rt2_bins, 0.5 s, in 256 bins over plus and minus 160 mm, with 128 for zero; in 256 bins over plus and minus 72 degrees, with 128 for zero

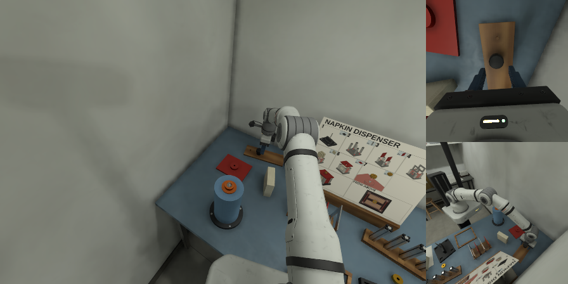R 763 121 62, 0 0 -100, 100 -6 0, 52. Base. Camera 1 174 829, 67 21 -71, 30 -95 0

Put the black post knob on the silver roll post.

0 129 139 106 128 128 128 135 128 128 128
